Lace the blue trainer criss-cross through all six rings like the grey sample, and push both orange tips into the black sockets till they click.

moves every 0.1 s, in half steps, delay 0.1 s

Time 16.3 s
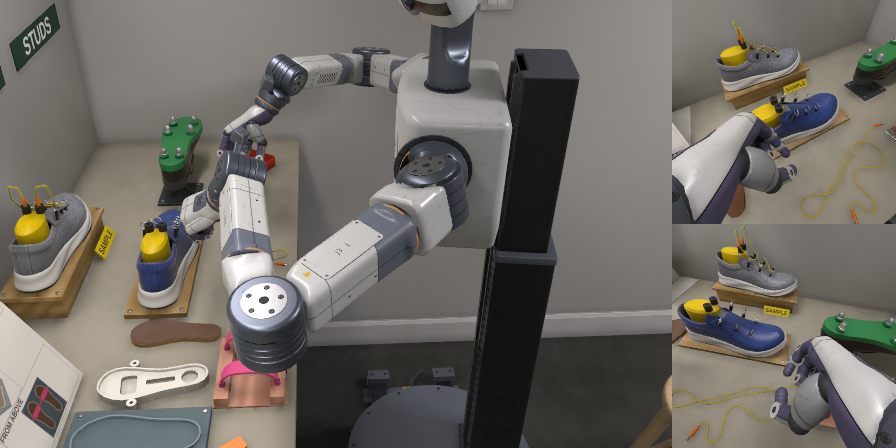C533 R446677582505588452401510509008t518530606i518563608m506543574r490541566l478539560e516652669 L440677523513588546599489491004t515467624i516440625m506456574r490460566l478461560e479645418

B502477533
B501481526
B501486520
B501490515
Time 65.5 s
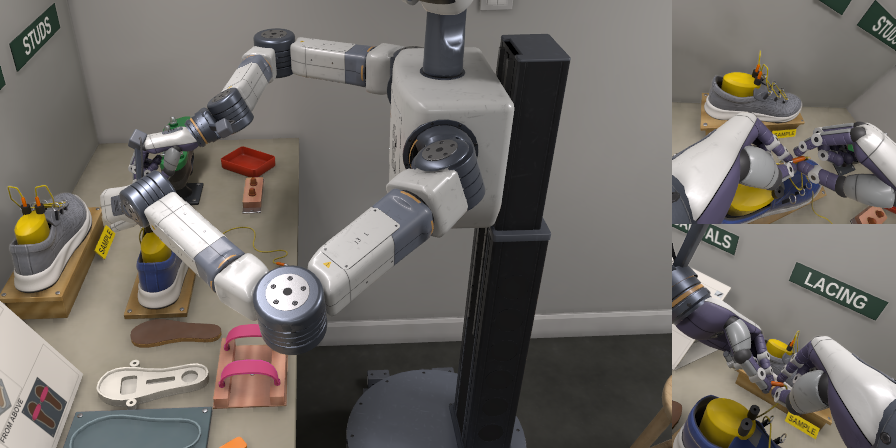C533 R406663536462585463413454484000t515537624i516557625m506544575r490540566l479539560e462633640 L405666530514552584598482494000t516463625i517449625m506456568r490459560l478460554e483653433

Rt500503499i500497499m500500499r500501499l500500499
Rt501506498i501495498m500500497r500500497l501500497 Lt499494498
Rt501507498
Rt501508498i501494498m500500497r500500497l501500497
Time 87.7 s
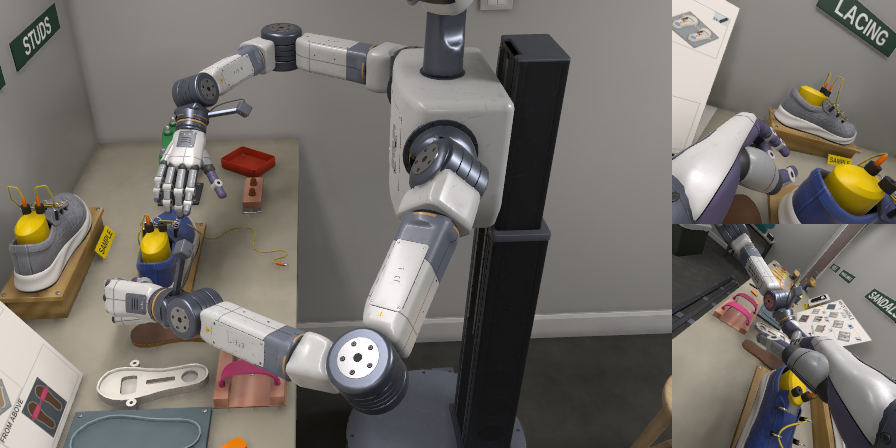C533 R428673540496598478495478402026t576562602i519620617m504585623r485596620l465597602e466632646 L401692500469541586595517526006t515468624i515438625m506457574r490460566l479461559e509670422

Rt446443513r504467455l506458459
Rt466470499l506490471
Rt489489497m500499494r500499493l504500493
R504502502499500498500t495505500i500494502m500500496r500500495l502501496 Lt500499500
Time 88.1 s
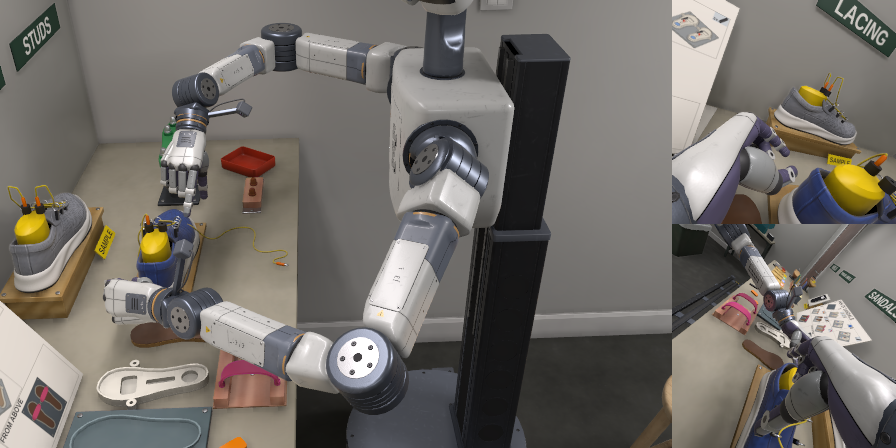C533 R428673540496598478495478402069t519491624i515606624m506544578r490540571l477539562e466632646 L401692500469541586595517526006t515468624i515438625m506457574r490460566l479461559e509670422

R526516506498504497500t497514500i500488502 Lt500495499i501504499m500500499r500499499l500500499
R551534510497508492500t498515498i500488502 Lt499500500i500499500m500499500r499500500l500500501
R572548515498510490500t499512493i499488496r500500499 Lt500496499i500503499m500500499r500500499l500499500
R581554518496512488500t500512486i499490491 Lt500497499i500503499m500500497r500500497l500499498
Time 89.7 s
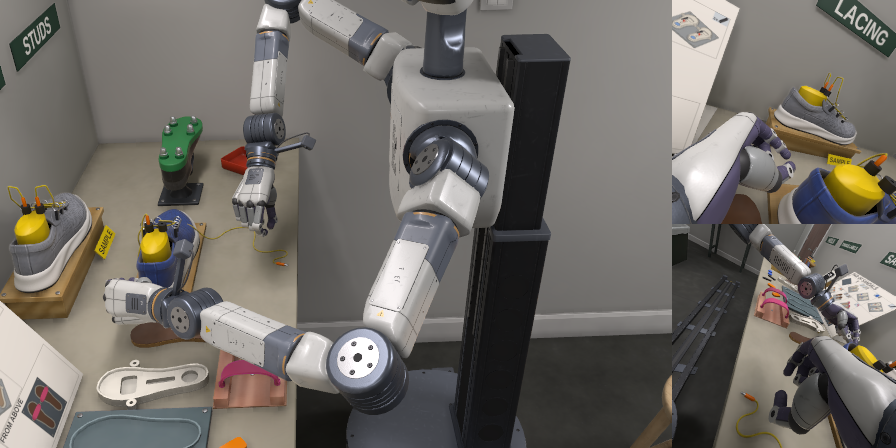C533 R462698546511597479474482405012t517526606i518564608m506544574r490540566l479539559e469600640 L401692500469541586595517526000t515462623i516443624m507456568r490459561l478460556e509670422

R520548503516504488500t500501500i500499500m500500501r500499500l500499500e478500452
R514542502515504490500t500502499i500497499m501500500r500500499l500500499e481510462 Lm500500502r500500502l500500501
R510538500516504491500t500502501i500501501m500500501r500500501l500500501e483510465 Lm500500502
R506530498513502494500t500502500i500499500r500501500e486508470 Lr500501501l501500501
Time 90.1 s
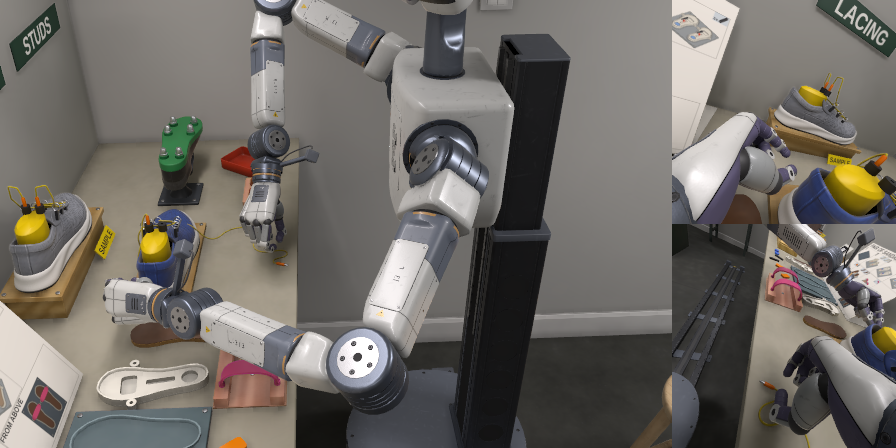C533 R466707547517598489470494405009t517529606i518562607m506543574r490540566l479539559e465599630 L401692500469541586595517526004t515467624i516440625m507456573r490459565l478460558e509670422

R506516498i500501500r500500501e493504483 Lm500501501
Rt500501500i500501500e498500494 Ll501501501
hold
hold
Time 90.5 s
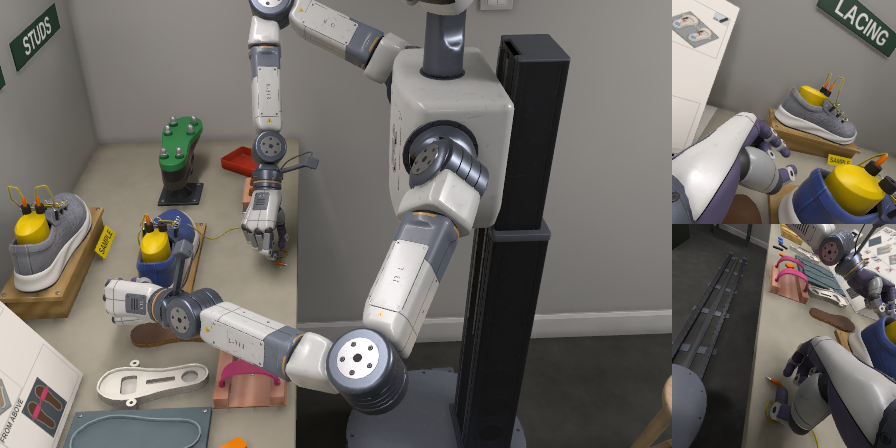C533 R467710547520598493469499405007t517531606i518563608m506543574r490540566l479539560e463600626 L401692500469541586595517526004t515467624i516440625m507457574r490460566l479461559e509670422

R497518492502502499500
R495534486
R496538488
R498528494
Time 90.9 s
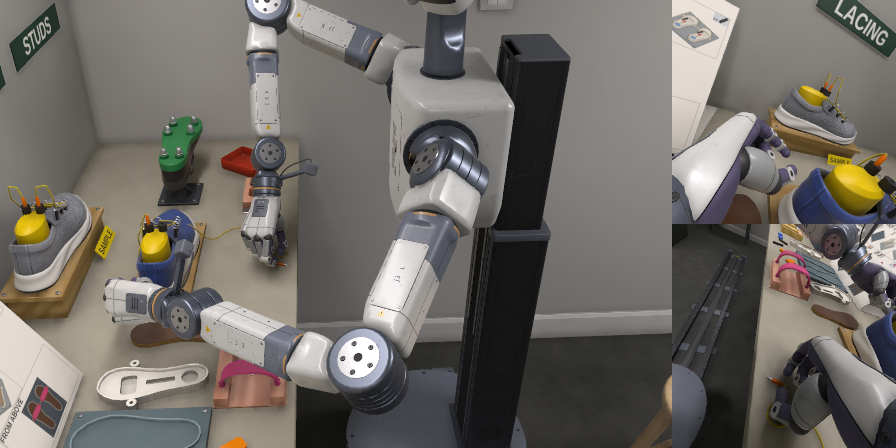C533 R466714546520598493468500405007t517531606i518563608m506543574r490540566l479539560e462603624 L401692500469541585595517526004t515467624i516440625m507457574r490460566l479461560e509670422

hold
R501504502
hold
R500502500
hold
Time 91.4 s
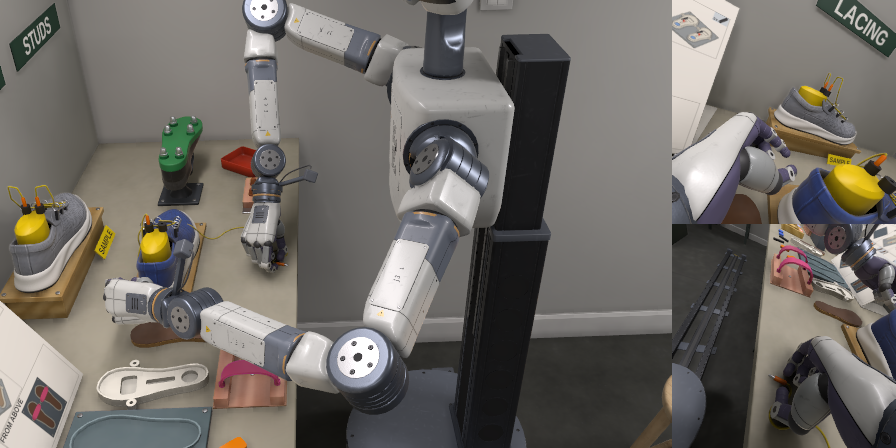C533 R466717545520598493468500405007t517531606i518563608m506543574r490540566l479539560e460606623 L401692500469541586595517526004t515467624i516440625m507457574r490460566l479461560e509670422

Rt500505500i500495500
R499502498501500502500
Ri500495500
Ri500495500
Ri500495500
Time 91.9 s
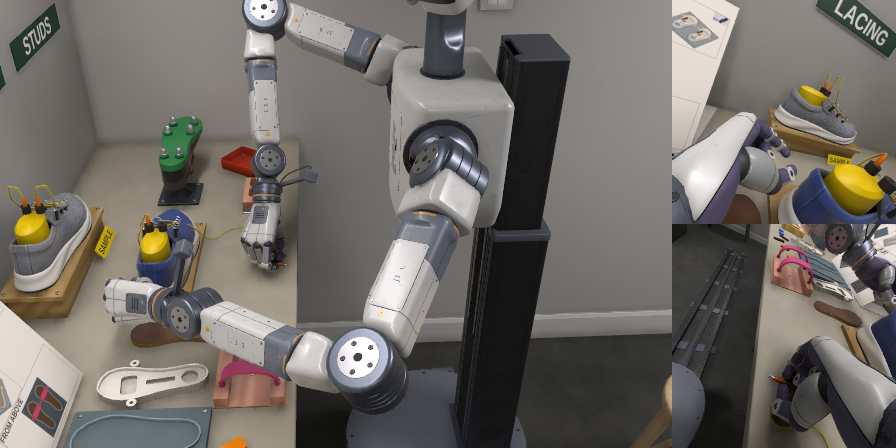C533 R466717545519598494468500405000t517536606i518558608m506543574r490540566l479539560e460606622 L401692500469541586595517526004t515467624i516440625m507457574r490460566l479461560e509670422

Rt500496500i500495500
Ri500495500
hold
Ri501496499
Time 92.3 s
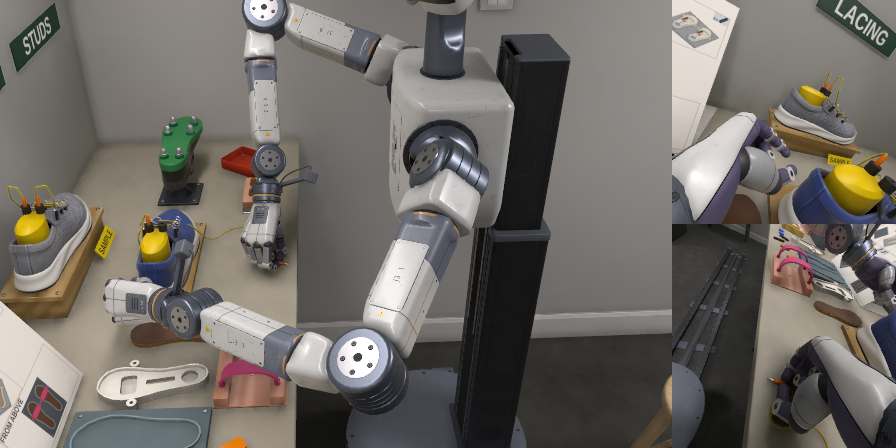C533 R466717545519598494468500405000t517534606i519553608m506543574r490540566l479539560e460606622 L401692500469541586595517526004t515467624i516440625m507457574r490460566l479461560e509670422

Ri501496499
R501496502i500499500
R500488500t500503500i500498499m500500499r500500499l500500499
R500478500t500505499i500497498m500500497r500500497l500500497
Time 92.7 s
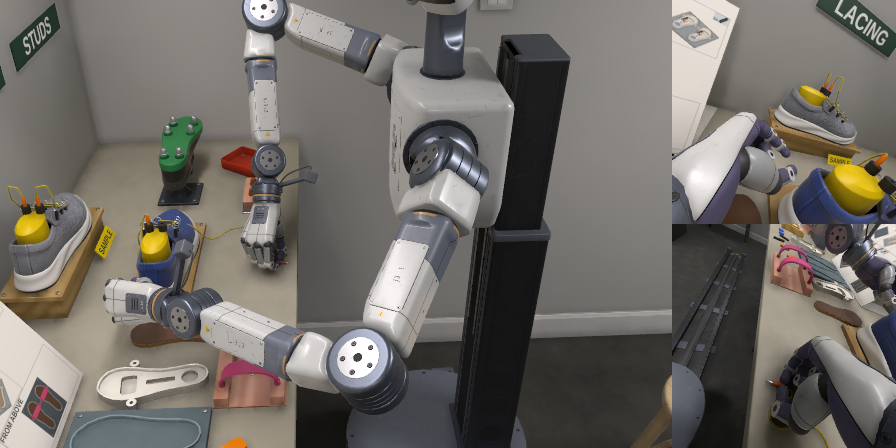C533 R466717545519598494468500405000t517532606i520550608m506543574r490540566l479539560e460606622 L401692500469541586595517526004t515467624i516440625m507457574r490460566l479461560e509670422

R502468499
R502470499t501505498i501495497m500500497r500500497
Rt501505498m500500497r500500497l501501498
R500496500t500503498i501496497m500500497l501501498
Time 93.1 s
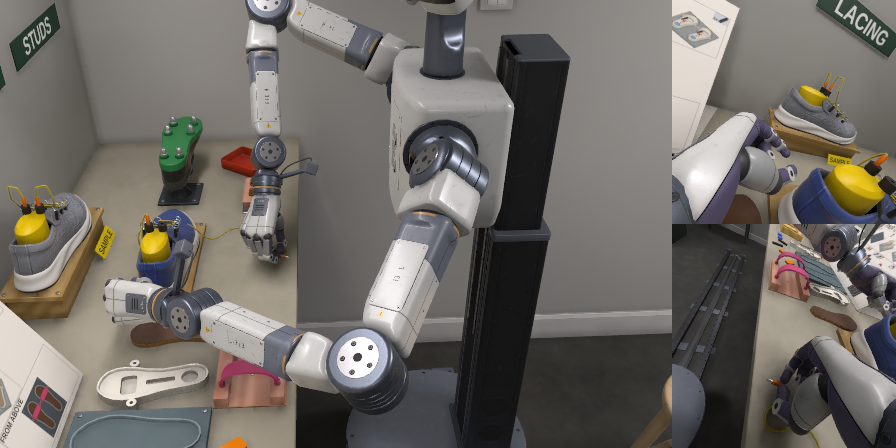C533 R466711545519598494468500405000t517534606i519551608m506543571r490540563l478539557e462601623 L401692500469541586595517526004t515467624i516440625m507457574r490460566l479461560e509670422

Rm500500497r500500497l501501498
Rm500500497l500500498
R498498501r500501498 L500496500497500500500
R491488504494510502500 L500480503494500499500
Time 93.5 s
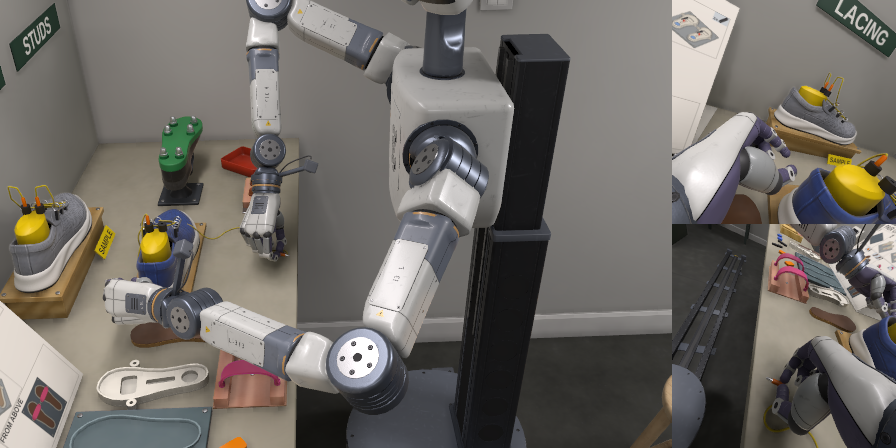C533 R466711545519598494468500405000t518535606i519551608m506544567r491540560l479540554e462600623 L401692500469541586595517526004t515467624i516440625m507457574r490460566l479461560e509670422

R480476509490522502500 L500462507489502498500
R474466516482530503500i501495497m500501499r499501499l500501499 L500446510483502497500
R473460517481534504500 L499438513479502495500
R472460515481536504500 L501438519478504496500
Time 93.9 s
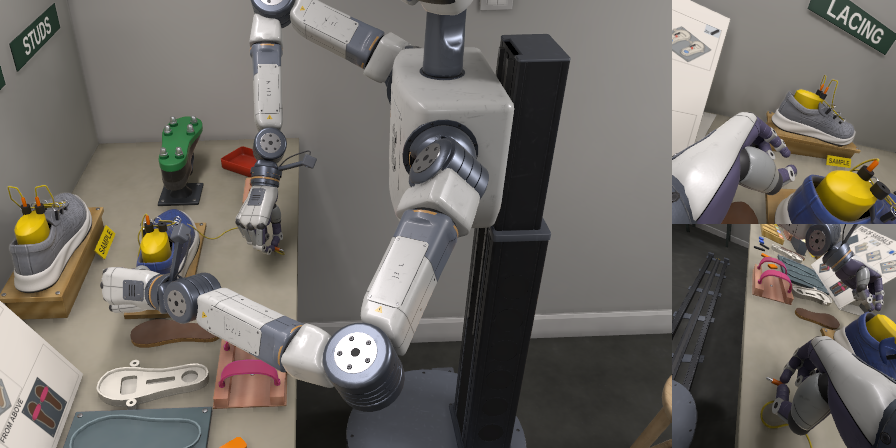C533 R463707546517597485457494410000t518535606i519551608m506544566r490541559l479540553e465601631 L401685501470548583595518524004t515467624i516440625m507457574r490460566l479461560e507666420

R469458515482536505500 L503442525478504496500
R469460515479536505500 L505454531477504494500
R472460515479536505500e530534570 L508458539477504494500
R472460515481536504500e530546570 L512468548478504496500
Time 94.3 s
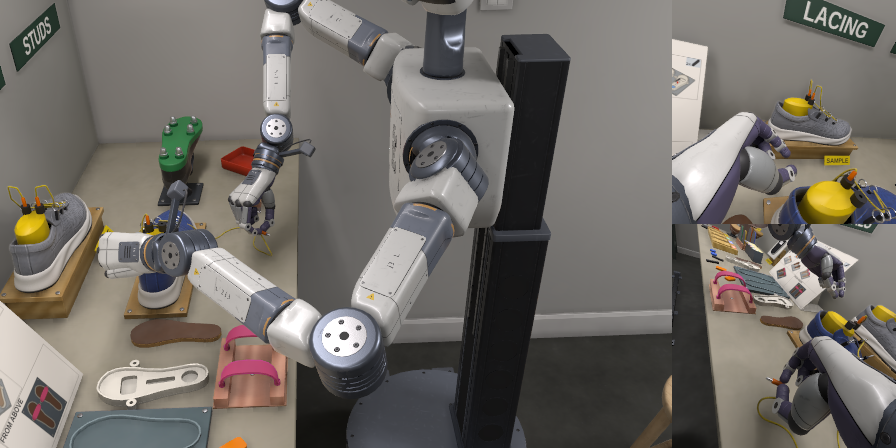C533 R456698549507595468436480426000t518535606i520551608m506545565r490542558l478541553e470603644 L402674505473561575596518520004t515467624i516440625m507457574r490460566l479461560e502660421

R470460516481538504500e530552567 L512474552478502496500
R470462516482538505500e528562556 L513480557478502496500
R469466515482536505500e526568550 L514482558478504496500
R465472517483536507500e520566539 L514482558478504496500
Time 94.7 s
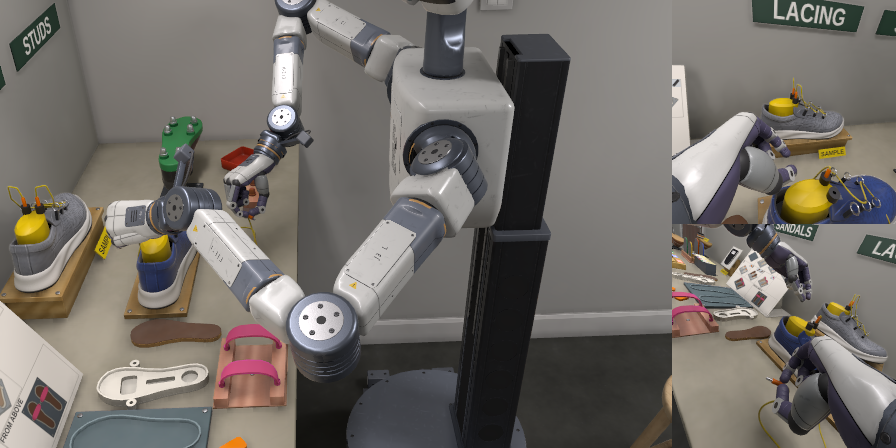C533 R450690551494589456420469448000t518535606i520551608m506545565r490542558l478541553e476613657 L405669515477573564597518515004t515467624i516440625m507457574r490460566l479461560e493657426

R461478520483538507500 L514484561477504494500
R456486521486538508500 L514488561477504494500e445476546
R450494523487540509500 L515492560478504496500e447474550
R446502524491540511500 L514500558479502495500
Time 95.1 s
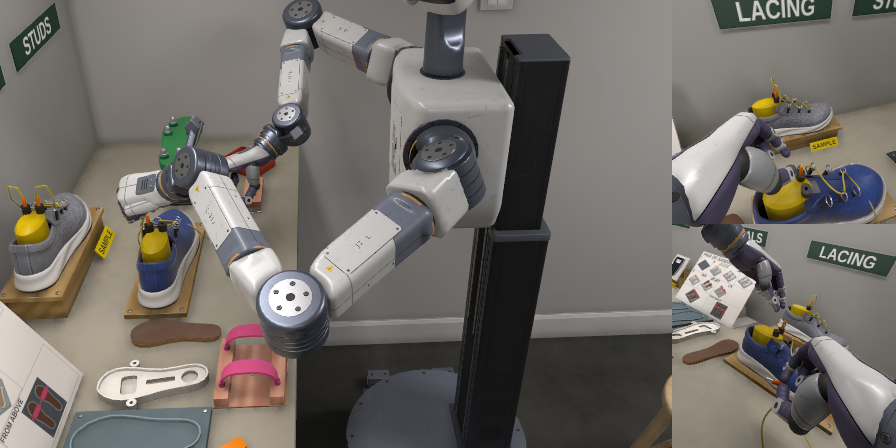C533 R441685555478583449411461475000t518535606i520551608m506545565r490542558l478541553e479624663 L408666527481583552598517509004t515467624i516440625m507457574r490460566l479461560e482654434

R442508526492540510500 L515510560479504495500
R441512527492540510500r500501499e478532479 L513522557478504496500
R441512527492540510500e473526472 L511532554478504496500
R442514526495540511500t500502499 L510540549482502495500
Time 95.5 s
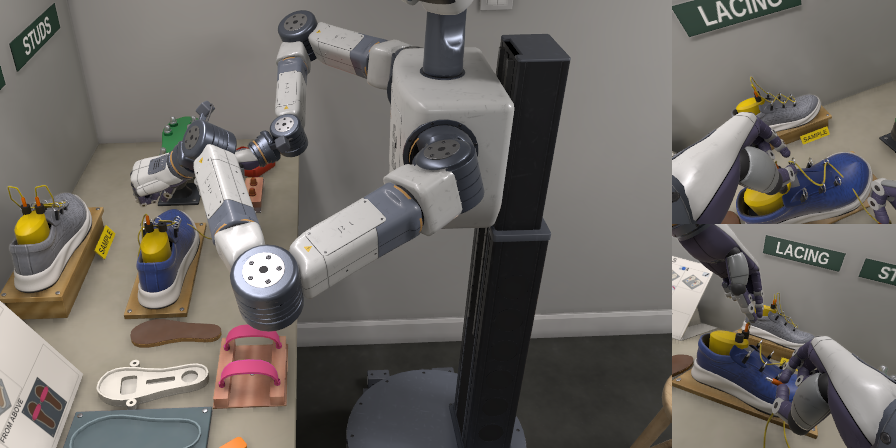C533 R429686560459578453411454502000t518535606i520551608m506545565r490542558l478541553e476631660 L411668538485591540599515504004t515467624i516440625m507457574r490460566l479461560e473651445

R441520524497540510500 L509544545483502497500
R447538515502534506500t500503498i501494496 L509548540483502497500
R457550506504524502500t500503499i501495497m500500499l500500499e469532453 L509550537485502496500
R475546496504512499500 L509546533488502496500
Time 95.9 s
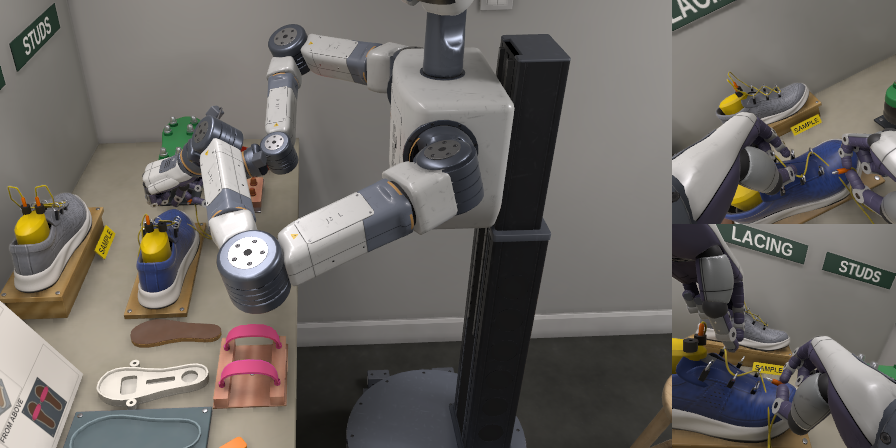C533 R417690566443574465418449526000t518535606i520551608m506544565r490542558l478541553e470638653 L413677547488595528599513501004t515467624i516440625m507457574r490460566l479461560e467652455

R488532489503504500500 L508538529489502498500
R496516491l501500500 L505522518
Rm500500501
hold
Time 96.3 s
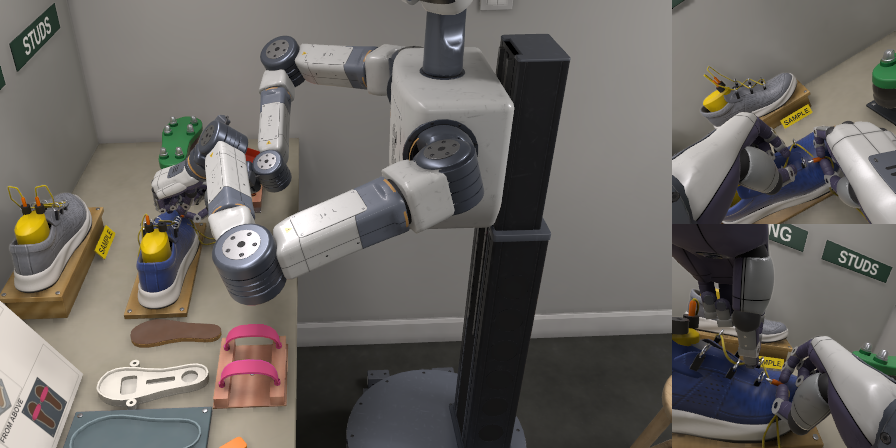C533 R413697564441575469420449530000t518535607i520551608m506544564r490543557l478541552e467642647 L415685553490597521599511499004t515467624i516440625m507457574r490460566l479461560e465654462

hold
R498498494498504501500
R496496488497508500500
R496498483 L499500498
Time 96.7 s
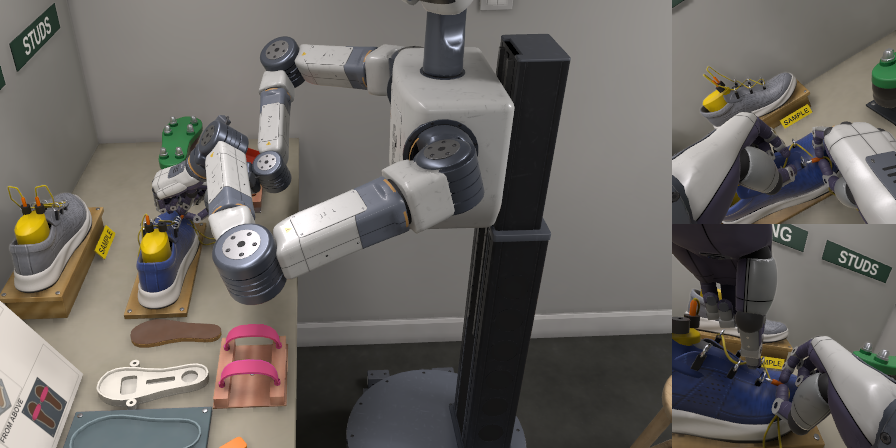C533 R413697564440574470420448531000t518535607i520551608m506545565r490543557l479541552e467642647 L415685553490597521599511499004t515467624i516440625m507457574r490460566l479461560e465654462

R497498485
R499500491
R499498496 L500502500497500500500
R502498499497496502500 L500506503493498500500
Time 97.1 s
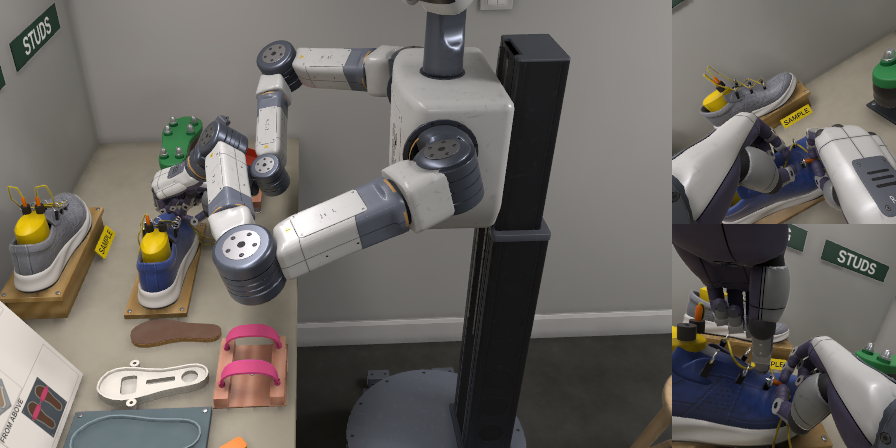C533 R412697561440574471421449533000t518535607i520551608m506545565r490543557l479541552e465643644 L414685552490597521599511499004t515467624i516440625m507457574r490460566l479461560e465654462

R502498499494492502500 L499510506488498501500e489486520
R500502500487486502500 L499514508484496502500
R497502500478480503500e523502535 L497518510483496500500
R496504498472476502500 L499518508487496499500
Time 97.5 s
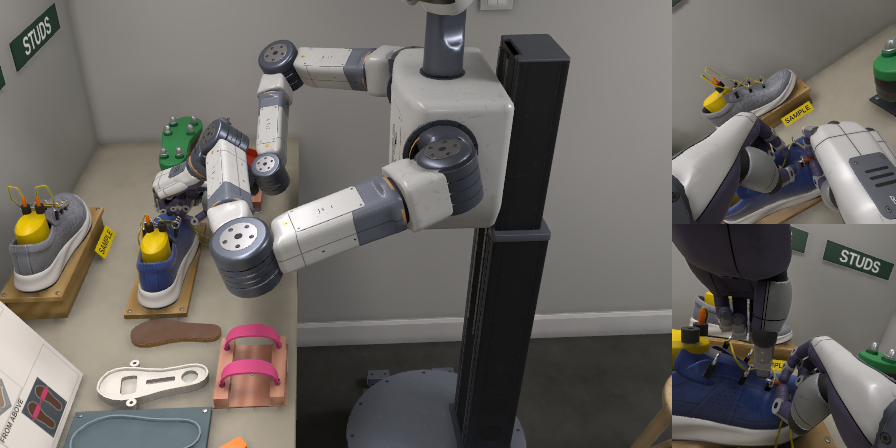C533 R412696561441572464420449531000t518534607i520551608m506545565r490543557l479541552e466643646 L414687553489599513599511500004t515467624i516440625m507457574r490460566l479461560e464652465

R494502495472474502500e533518543 L498514504492498499500
R495502493476476500500e536530541 L498512501
R498502497478480501500t501504498i500494496m500500499e530524533 L497512500498500501500
Ri500495497r500500499 L498512501
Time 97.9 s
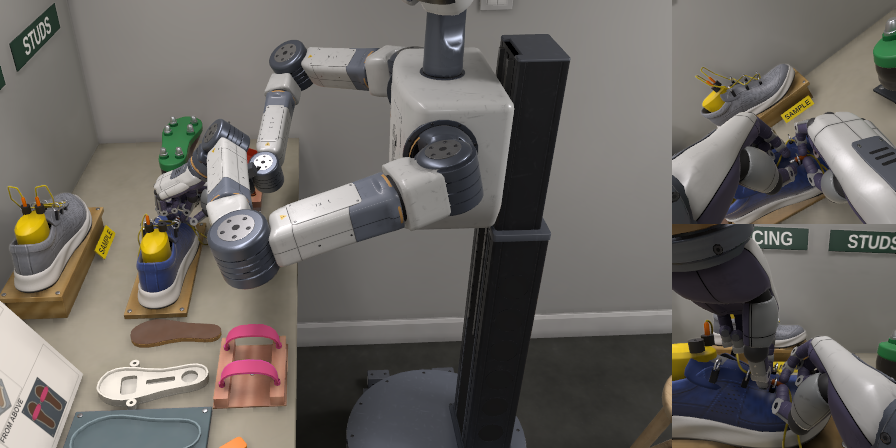C533 R412697559448563442415454526000t518534607i520551608m506545565r490543557l479541552e472647654 L414690554490599507599510501004t515467624i516440625m507457574r490460566l479461560e462652469

R500500500496496501500t500503498 L500510500
L500506500
Rr500500501
Rm500500501
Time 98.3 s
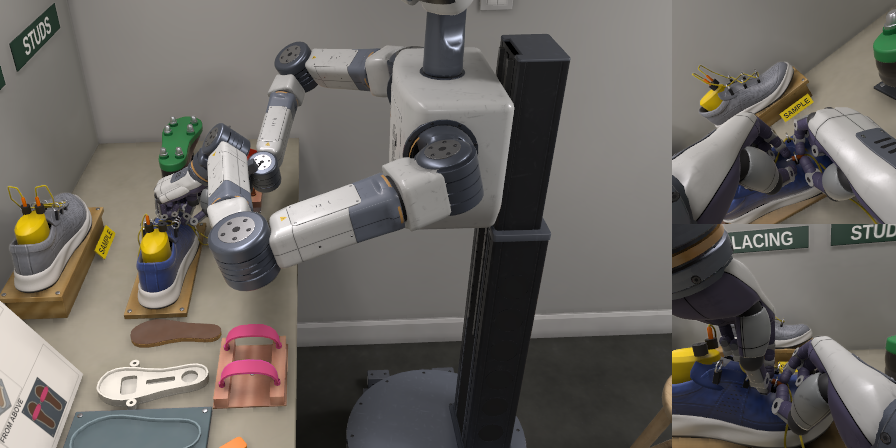C533 R412697558451560436414455524000t518535606i520551608m506545564r490542557l479541552e475648656 L414692554489599506599511501004t515467624i516440625m507457574r490460566l479461560e463653469

hold
hold
L498500501t500496500i500504500
L500500503
L500498503t500496500i500504500
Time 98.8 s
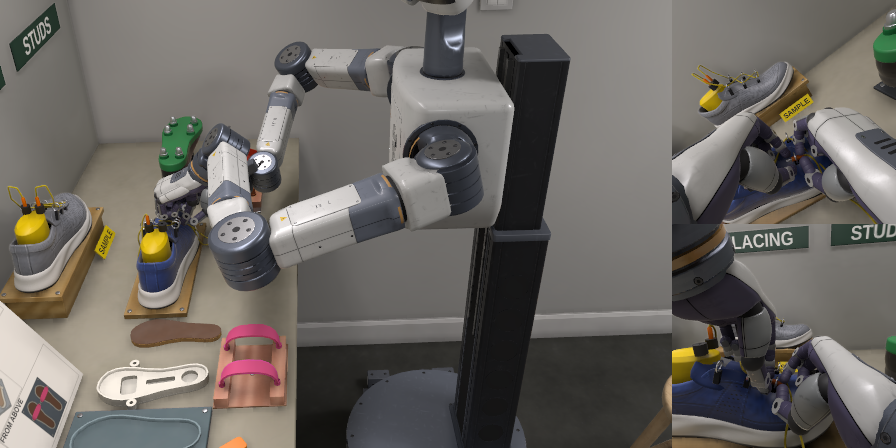C533 R412697558451560436414455524000t518535606i520551608m506544565r490542558l479541552e475648656 L413692554489599506599511501001t515465624i516442625m507457574r490460566l479461560e463653469

Lt499496500i500504500
Lt500497500i501504500
Lt500496500i501505500
Lt500498499i500503499
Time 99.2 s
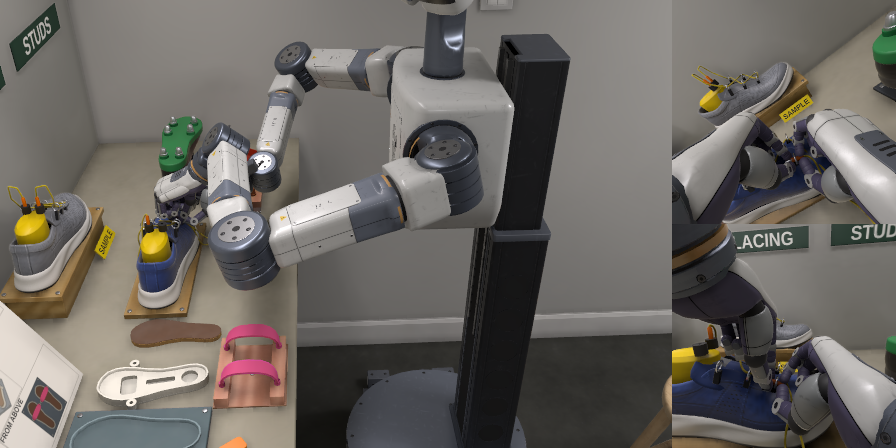C533 R412697558451560436414455524000t518535606i520551608m506544565r490542558l479541552e475648656 L413692554489599506599511501000t515462624i516445626m507457574r490460566l479461560e463653470

Lt500497499i500504498m500500498r500500498l500499498
Lm500500497r500500497l500500497
Rt500502499i500497498 Lt501495499i501505499m500500497
Rt500501500i500499500 Lm500500497r500500497l500500498
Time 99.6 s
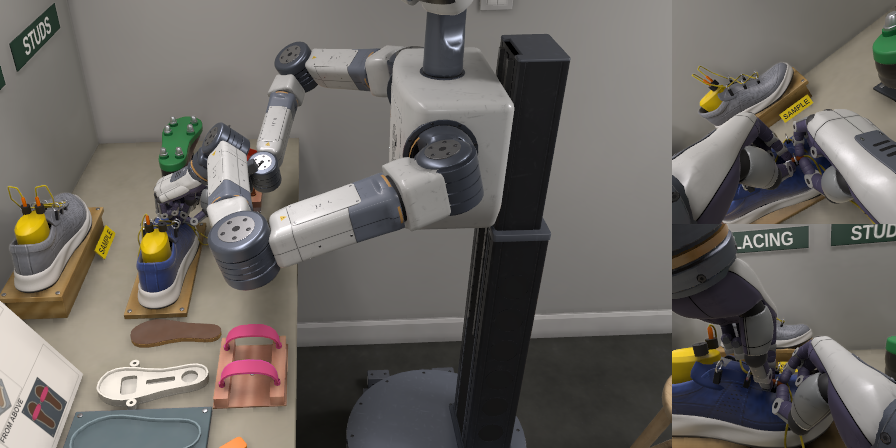C533 R412697558451560436414455524000t518535606i520551608m506544565r490542558l479541552e475648656 L413692554489599506599511501000t515462624i516446625m507457572r490460564l479461557e463653470

Rt500498500i500501500 Lm500500497r500499498
Rt500496500i500504500
Rt500493501i499509500m500500501r500500501l500500501
Rt500494501i499512500m500498503r500498503l500499504
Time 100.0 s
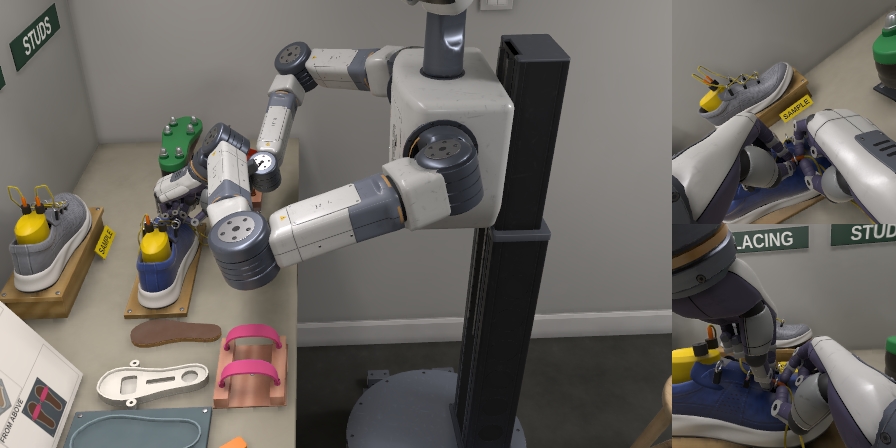C533 R412697558451560436414455524002t518532606i519553608m506545565r490542558l479541552e475648656 L413692554489599506599511501000t515461624i516446626m507457569r490459562l478461556e463653470

Rt500500499i499508500m500500506r500498504l500499503
Rt500503499i499504499m500500506r500500502
Rm500500505r500500502l500500502
Rt500501500m500500503r500500502
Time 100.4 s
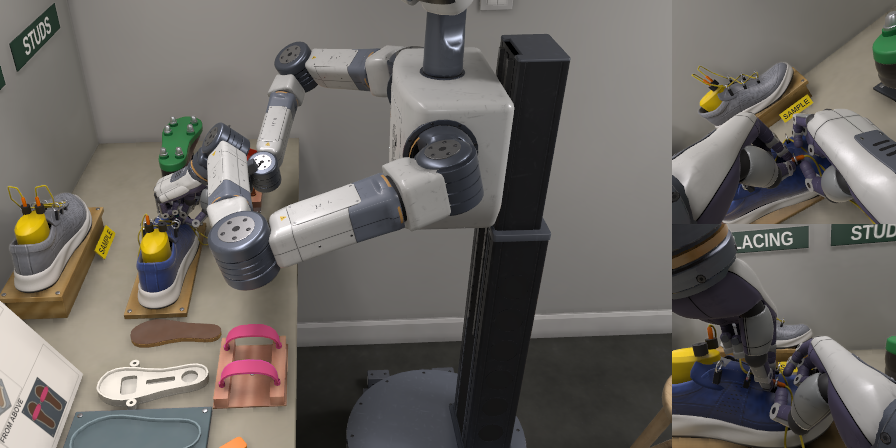C533 R412697558451560436414455524008t518530606i518563608m506544571r490541561l478540555e475648656 L413692554489599506599511501000t515461624i516446626m507457568r490459562l478461556e463653470

Rm500500502
Rr500500502l500500502
R501498502r500500502
R505492511r500500502 L499498496
R509484516502500499500 L500494490497500500500
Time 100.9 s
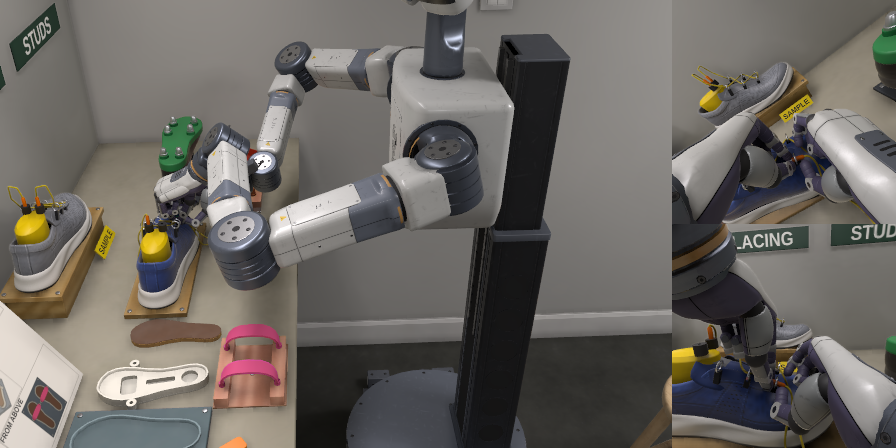C533 R412696559451560436414455524008t517531606i518564608m506544574r490541565l478540558e475648656 L413692554489599506599511501000t515461624i516446626m507457568r490459562l478461556e463653470

R508476511509500496500r500499501l501499501 L501490487494500502500
R504468502518502490500 L501486487491500501500
R498466494522502489500 L498482487491500501500
R496468488524500488500 L496476488494500499500t500495499i501506498r500500499l501499499
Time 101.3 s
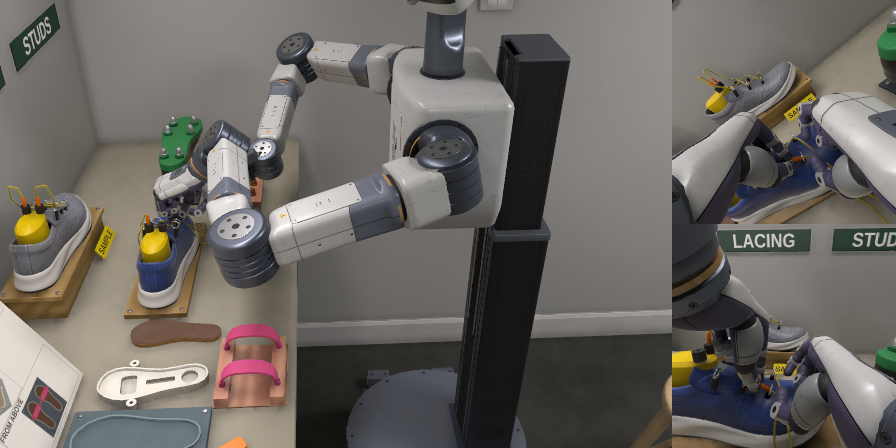C533 R413691561453566442412457522008t517531606i518564608m506544574r490540566l479539559e475643659 L413690552488599502599512500000t515461624i516446626m507457568r490459562l478461556e462652469

R495470486525500487500e474438474 L489470488503496493500
R495470486525502487500e475436471 L484468487511490488500e499490496
R495472486522502489500e479444471 L481468487516486484500e499488496
R496480488518500490500 L484478492514488485500
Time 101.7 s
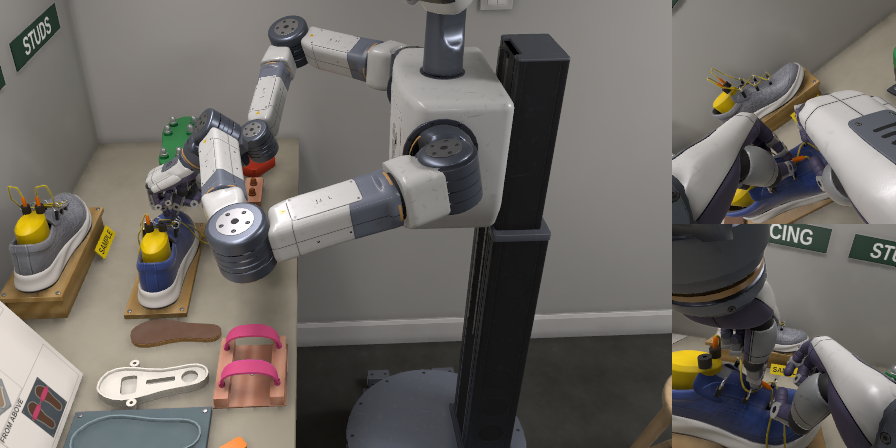C533 R412686559459579454409461515008t517531606i518564608m506544574r490540566l479539559e471631654 L411684549494600505600506504000t515461625i517446626m507457568r490459561l479460555e462649468

L490486497509494491500
hold
R501500502 L501500502502500499500
hold
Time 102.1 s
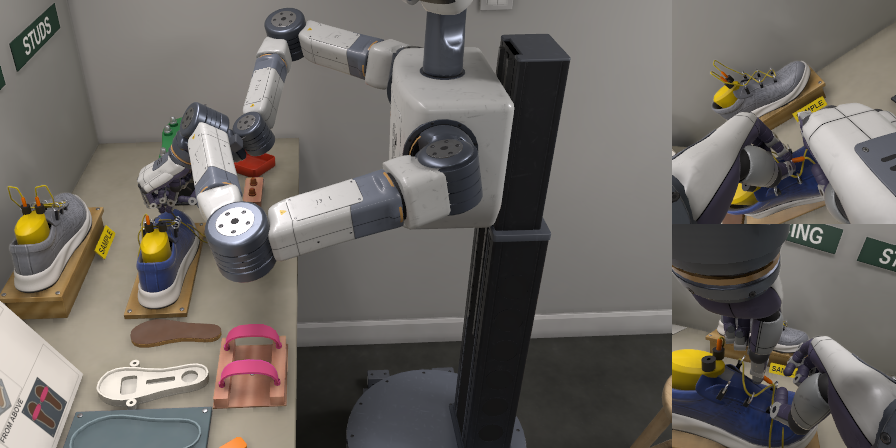C533 R412684558461583459408463513008t517531606i518564608m506544574r490540566l479539559e469626651 L410681549499600510600500509000t515461625i517446626m507457568r490459561l479460555e462648468

hold
hold
R495506496487500502500
R491512491472498502500
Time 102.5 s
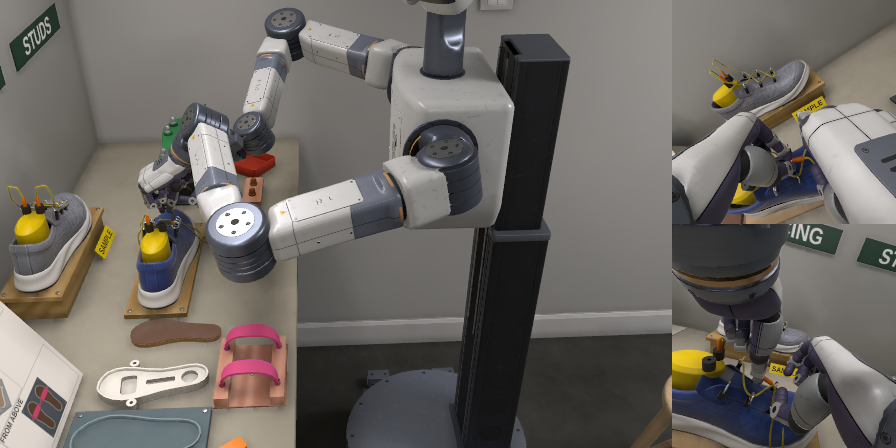C533 R412684557461582458408463513008t517531606i518564608m506544574r490540566l479539559e469626651 L410682549499599510600500509000t515461625i517446626m507457568r490459561l479460555e462648468

R488516489465496503500 L498500501
R488516489468494503500e511546512
R490516485477496502500
R493514483488498501500
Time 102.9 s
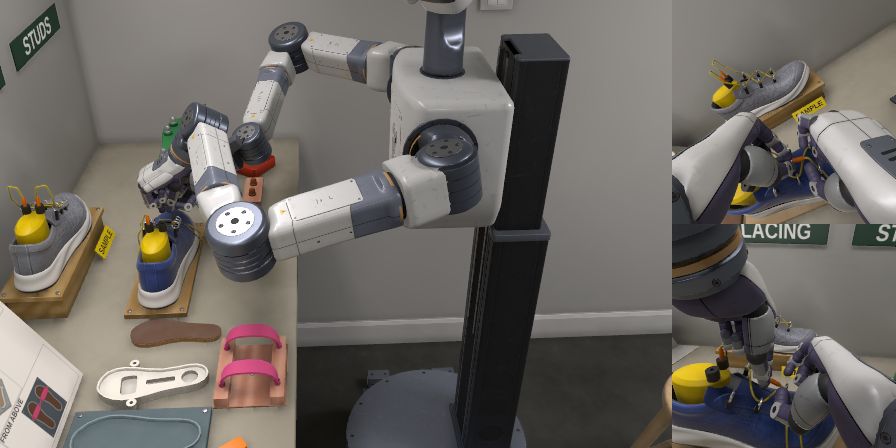C533 R409687554461570440408465519008t517531606i518564608m506544574r490540566l479539559e471636654 L410681549499599510600500509000t515461625i517446626m507457568r490459561l479460555e462647468

R495508486
R497502495
R500500500
hold
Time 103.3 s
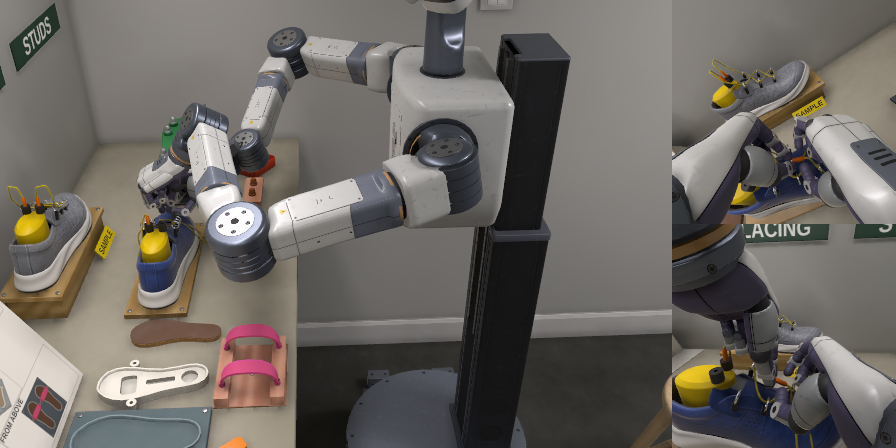C533 R409688552462569438408466519008t517531606i518564608m506544574r490540566l479539559e470638653 L410682549499599510600500509000t515461625i517446626m507457568r490459561l479460555e462648468

hold
Rt500505500i501495500
hold
Ri500495500
Ri500495500
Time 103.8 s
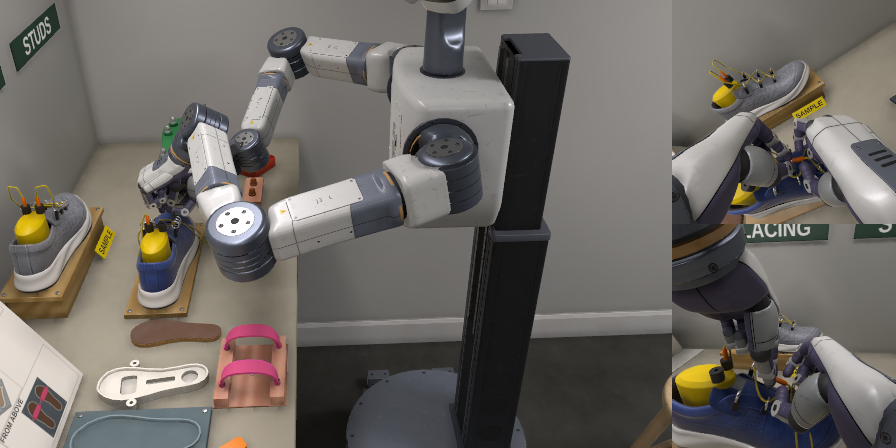C533 R409688552462569438408466519002t517535606i519559608m506544574r490540566l479539559e470638653 L410682549499599510600500509000t515461625i517446626m507457568r490459561l479460555e462648468

Ri500495500
Rt500496500i501495500
Ri501495500
Rt500501499i500498499
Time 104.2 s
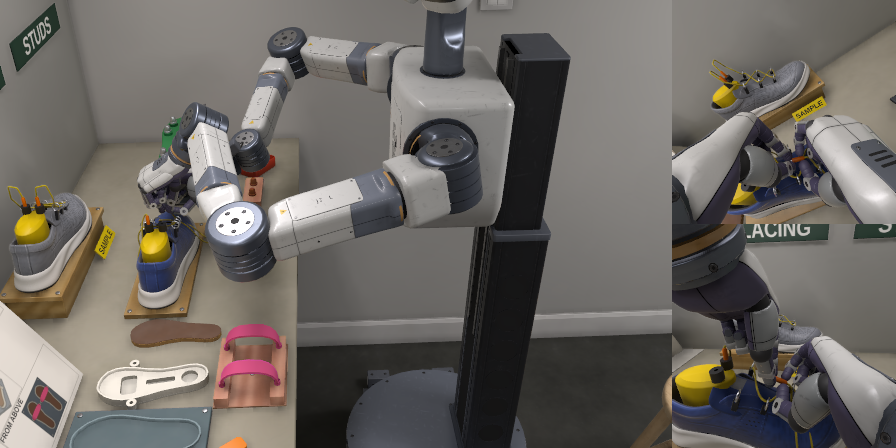C533 R409688552462569438408466519000t517535606i519555608m506544574r490540566l479539559e470638653 L410682549499599510600500509000t515461625i517446626m507457568r490459561l479460555e462648468

Rt501507497i501496496m500500498r500501498l500500498
Rt501511496i501494495m500500497r500500497
Rm500500497r500500497l501500497
Rt501509496i501493496m500500497r500500497
